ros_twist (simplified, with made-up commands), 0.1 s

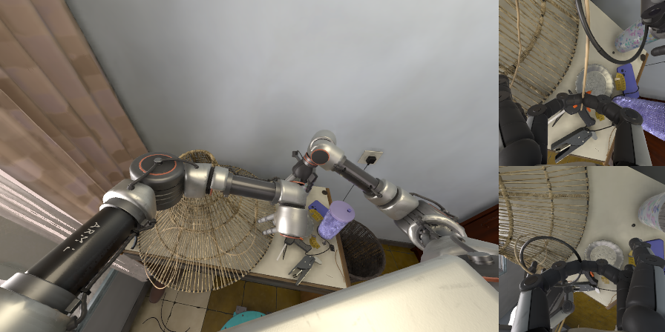R 503 -296 181, 1 29 -96, 13 -95 -29, 0, tips 0 -10 129, 23 78 145, 0 6 131, -23 78 145. L 404 -237 134, 44 -27 -86, -1 -96 29, 0, tips 0 9 130, 23 -102 129, 0 -5 132, -23 -100 132. Base. Head -14 45. Camera 129 -20 740, 69 -17 -71, -24 -97 0

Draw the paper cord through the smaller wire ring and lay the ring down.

right_twist: {linear: {x: 0.021, y: -0.007, z: -0.001}, angular: {x: 0.00, y: 0.00, z: 0.00}}
right_gripper: {position: 0.000}
right_thumb: {thumb_x: 0.000, thumb_y: 0.000, thumb_z: 0.000}
right_index: {index_x: 0.000, index_y: 0.000, index_z: 0.000}
right_middle: {middle_x: 0.000, middle_y: 0.000, middle_z: 0.000}
right_ring: {ring_x: 0.000, ring_y: 0.000, ring_z: 0.000}
left_twist: {linear: {x: -0.044, y: -0.023, z: 0.000}, angular: {x: -0.44, y: 0.35, z: 0.35}}
left_gripper: {position: 0.001}
left_thumb: {thumb_x: 0.000, thumb_y: -0.028, thumb_z: -0.021}
left_index: {index_x: 0.000, index_y: 0.025, index_z: 0.020}
left_middle: {middle_x: 0.000, middle_y: 0.038, middle_z: -0.024}
left_ring: {ring_x: 0.000, ring_y: 0.024, ring_z: 0.023}
cmd_vel: {linear: {x: 0.000, y: 0.000}, angular: {z: 0.00}}
head: {pan: 0.00, tilt: 0.00}
